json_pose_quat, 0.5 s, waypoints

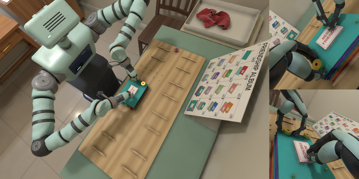R 511 -24 866, 0 48 -88, 62 69 38, 0, tips 12 35 104, 19 42 105, 3 40 104. L 474 75 860, -2 -1 -100, -98 18 1, 31, tips 13 -18 104, 18 -62 105, 4 -61 105. Base. Camera 739 -164 1551, -29 24 -93, 84 53 -13
{"right": {"position": [0.511, -0.024, 0.866], "rotation": [0.081, -0.319, -0.915, -0.234], "gripper": 0.000, "thumb": [0.012, 0.035, 0.104], "index": [0.019, 0.042, 0.105], "middle": [0.003, 0.040, 0.104]}, "left": {"position": [0.474, 0.075, 0.860], "rotation": [0.008, 0.640, -0.769, -0.003], "gripper": 0.031, "thumb": [0.013, -0.018, 0.104], "index": [0.018, -0.062, 0.105], "middle": [0.004, -0.061, 0.105]}, "base": [0.000, 0.000, 0.000]}

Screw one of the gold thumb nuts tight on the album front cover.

{"right": {"position": [0.511, -0.025, 0.864], "rotation": [0.082, -0.319, -0.915, -0.233], "thumb": [0.012, 0.038, 0.102], "index": [0.018, 0.039, 0.104], "middle": [0.003, 0.040, 0.105]}, "left": {"position": [0.476, 0.075, 0.861], "rotation": [-0.001, 0.839, -0.544, 0.000], "gripper": 0.019, "thumb": [0.013, -0.024, 0.104], "index": [0.018, -0.054, 0.105], "middle": [0.003, -0.057, 0.105]}}
